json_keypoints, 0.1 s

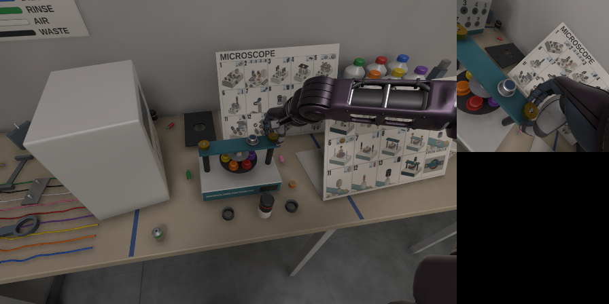R 511 -222 162, -1 0 -100, 99 10 -1, 33, tips 11 16 104, 21 61 106, 5 62 106, -8 36 48, -18 35 44. Base. Head -12 48. Camera 128 -19 565, 66 -14 -74, -21 -98 0
{"arm": {"points": [512.0, -221.9, 282.3, 484.4, -224.4, 162.6, 536.9, -218.9, 162.1], "thumb": [11.5, 16.1, 104.4], "index": [21.0, 61.0, 105.6], "middle": [4.8, 62.0, 105.6], "ring": [-8.1, 35.6, 47.8], "little": [-18.3, 34.6, 43.5]}, "base": [0.0, 0.0, 0.000], "head": [-0.208, 0.837]}

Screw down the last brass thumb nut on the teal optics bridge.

{"arm": {"points": [511.3, -221.2, 282.8, 486.0, -234.6, 163.0, 534.9, -208.1, 162.6], "thumb": [11.7, 14.4, 104.4], "index": [19.9, 63.3, 105.5], "middle": [4.8, 63.7, 105.5], "ring": [-8.1, 33.5, 52.4], "little": [-17.8, 32.8, 46.6]}}
